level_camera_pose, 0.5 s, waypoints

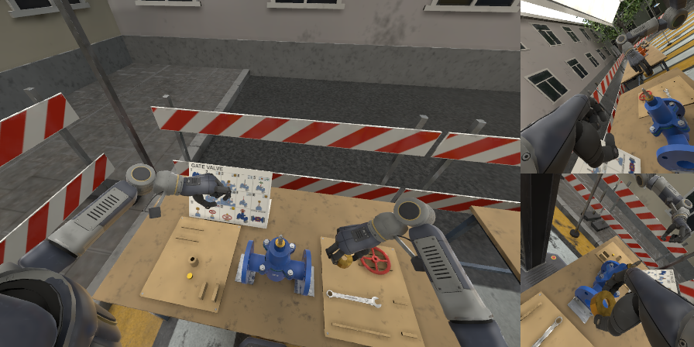R 253 605 248, 1 100 0, -100 1 -5, 42, tips 16 17 124, 24 73 125, 7 74 125, -10 43 56, -22 42 51. L -124 518 391, 44 89 9, -87 45 -18, 13, tips 18 -27 107, 17 -67 107, 6 -43 74, -10 -40 66, -22 -39 59. Base. Camera 1639, 0 70 71, 100 0 0
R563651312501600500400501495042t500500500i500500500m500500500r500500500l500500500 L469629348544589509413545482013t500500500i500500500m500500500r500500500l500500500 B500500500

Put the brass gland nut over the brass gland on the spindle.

R537640320500600501404500473027t500521496i499490498m500490497
